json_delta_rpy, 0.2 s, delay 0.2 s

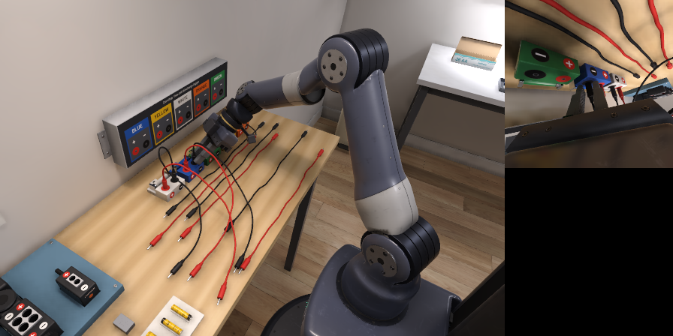R 603 -55 47, 39 58 -71, -83 56 -1, 17. Base. Camera 146 486 625, 35 -67 -66, -86 -51 7

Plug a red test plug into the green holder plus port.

{"arm": {"position": {"x": -6.8, "y": -12.8, "z": 16.4}, "rotation": {"roll": -3.9, "pitch": 1.0, "yaw": 1.1}}}
